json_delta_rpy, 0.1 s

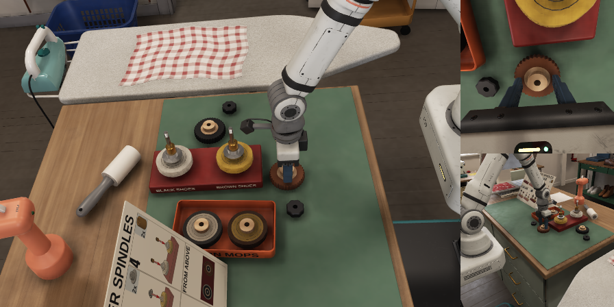R 515 69 47, 1 0 -100, 1 -100 0, 52. Base. Camera 542 739 903, 10 -64 -76, -99 -3 -10

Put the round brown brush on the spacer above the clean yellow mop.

{"arm": {"grip": 0.11}}
